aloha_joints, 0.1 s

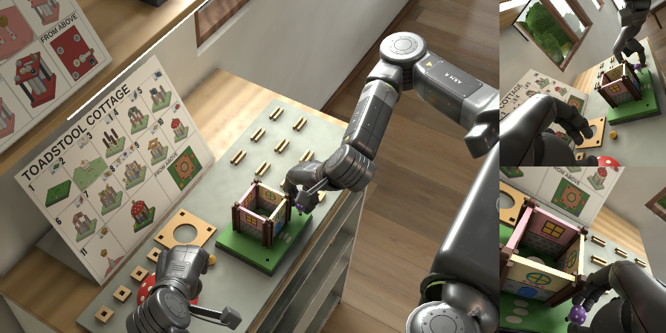R joints 87 27 -97 125 49 -101 116, 390 -66 934, -2 1 -100, 95 -31 -2, 19, tips 15 29 124, 24 63 126, 7 64 125, -10 42 59, -22 40 53. L joints 81 78 -76 109 126 -50 -48, 430 255 1042, 13 -29 -95, -40 86 -31, 20, tips 15 -29 124, 24 -64 125, 6 -65 125, -10 -41 66, -21 -39 60. Torso joints 309. Base. Camera 41 686 2014, 35 -55 -76, -84 -54 0
[1.406, 1.363, -1.329, 1.896, 2.204, -0.879, -0.834, 0.21, 0.015, -0.029, 0.124, 0.024, -0.064, 0.125, 0.006, -0.065, 0.125, -0.010, -0.041, 0.066, -0.021, -0.039, 0.060, 1.516, 0.464, -1.698, 2.189, 0.854, -1.765, 2.027, 0.20, 0.015, 0.029, 0.124, 0.024, 0.063, 0.126, 0.007, 0.064, 0.125, -0.010, 0.042, 0.059, -0.022, 0.040, 0.053, 0.309, 0.000, 0.000, 0.000]

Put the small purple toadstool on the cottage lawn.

[1.406, 1.363, -1.329, 1.897, 2.204, -0.879, -0.834, 0.21, 0.015, -0.029, 0.124, 0.024, -0.064, 0.125, 0.006, -0.065, 0.126, -0.010, -0.041, 0.065, -0.021, -0.039, 0.059, 1.506, 0.482, -1.690, 2.182, 0.862, -1.736, 2.013, 0.04, 0.015, 0.035, 0.123, 0.024, 0.062, 0.125, 0.006, 0.061, 0.125, -0.010, 0.041, 0.060, -0.021, 0.040, 0.053, 0.309, 0.000, 0.000, 0.000]
